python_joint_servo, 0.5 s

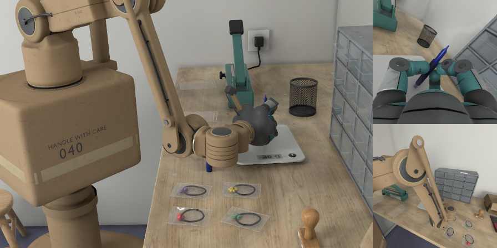R joints -8 77 159 89 94 -2, 553 293 97, -21 98 -1, 98 21 3, 12, tips 0 -22 109, 13 7 109, -10 6 110. Torso joints 96. Camera 1262 -609 560, -69 61 -39, 68 73 -5
arm.servo_j([-0.140, 1.340, 2.779, 1.560, 1.639, -0.035])
arm.gripper.move(0.012)
arm.move_thumb(0.000, -0.022, 0.109)
arm.move_index(0.013, 0.007, 0.109)
arm.move_middle(-0.010, 0.006, 0.110)
torso.move(0.096)

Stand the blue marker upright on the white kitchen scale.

arm.servo_j([-0.140, 1.351, 2.781, 1.559, 1.639, -0.036])
arm.gripper.move(0.029)
arm.move_thumb(0.000, -0.029, 0.109)
arm.move_index(0.021, 0.012, 0.109)
arm.move_middle(-0.021, 0.012, 0.109)
